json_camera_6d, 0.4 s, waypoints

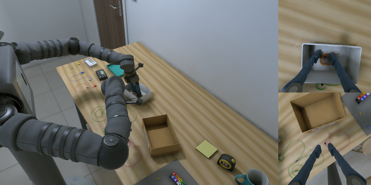R -55 163 1050, 21 75 63, 4 64 -77, 26. L -17 -7 1402, 21 66 72, 60 50 -63, 36. Camera 917, -4 -77 -64
{"right": {"position": [-0.055, 0.163, 1.050], "rotation": [0.977, -0.185, -0.107, 0.037, 0.640, -0.767], "gripper": 0.026}, "left": {"position": [-0.017, -0.007, 1.402], "rotation": [0.775, -0.563, 0.289, 0.596, 0.498, -0.630], "gripper": 0.036}}

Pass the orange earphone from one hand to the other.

{"right": {"position": [-0.055, 0.163, 1.050], "rotation": [0.977, -0.185, -0.107, 0.037, 0.640, -0.767], "gripper": 0.026}, "left": {"position": [-0.018, -0.005, 1.404], "rotation": [0.776, -0.559, 0.292, 0.597, 0.501, -0.627], "gripper": 0.001}}
